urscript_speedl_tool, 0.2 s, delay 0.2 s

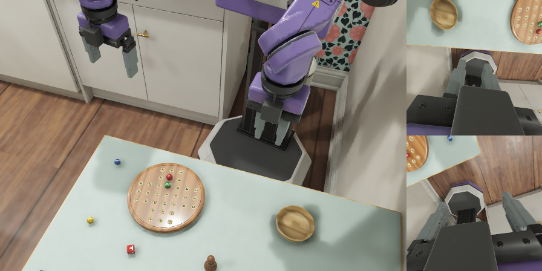R -202 557 650, 0 100 0, -88 0 48, 94. L 129 563 452, 0 100 -2, -91 1 41, 30. Camera 778, 0 78 62, 100 0 0

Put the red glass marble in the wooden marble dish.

speedl(in_tool([0.000, 0.000, 0.000, 0.00, 0.00, 0.00]), a=5) # right
rq_move(0) # right
speedl(in_tool([0.045, 0.187, 0.130, 0.02, 0.04, -0.23]), a=5) # left
rq_move(173) # left
